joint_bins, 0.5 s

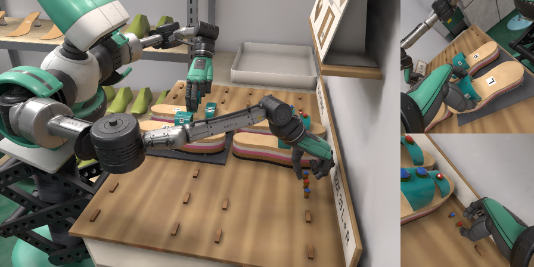R joints 111 24 -83 55 78 -57 13, 785 -118 61, 5 2 -100, 94 34 5, 28, tips 15 25 125, 24 68 125, 7 68 125, -10 40 66, -21 39 59. L joints 110 65 -72 121 119 -74 -32, 440 120 110, -1 0 -100, -3 100 0, 57, tips 15 -11 124, 24 -82 125, 7 -82 125, -10 -42 56, -22 -42 51. Torso joints 94. Base. Camera 666 -846 581, -18 84 -51, 98 21 0

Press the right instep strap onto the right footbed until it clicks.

122 129 118 131 127 140 132 75 128 128 128 128 128 128 128 128 128 128 128 128 128 128 128 128 128 128 128 128 128 128 111 128 128 128 128 128 128 128 128 128 128 128 128 128 128 128 127 128 128 128
